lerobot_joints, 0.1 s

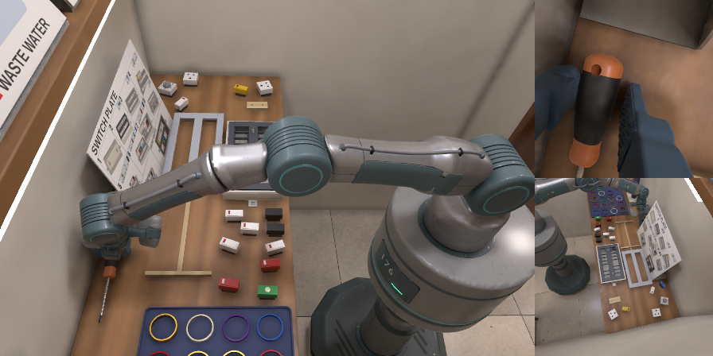R joints 18 71 45 -19 59 -73, 751 -303 871, 1 -30 -95, -91 40 -13, 40. Torso joints 226. Base. Camera 666 271 1731, -29 -58 -76, -91 42 4
{"j1.pos": 17.6, "j2.pos": 71.3, "j3.pos": 45.4, "j4.pos": -19.5, "j5.pos": 58.6, "j6.pos": -73.3, "grip.pos": 44, "t1.pos": 225.9, "forward.pos": 0.0, "left.pos": 0.0, "turn_left.pos": 0.0}

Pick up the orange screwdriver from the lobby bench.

{"j1.pos": 17.7, "j2.pos": 71.6, "j3.pos": 45.1, "j4.pos": -19.4, "j5.pos": 58.7, "j6.pos": -73.4, "grip.pos": 0, "t1.pos": 226.0, "forward.pos": 0.0, "left.pos": 0.0, "turn_left.pos": 0.0}
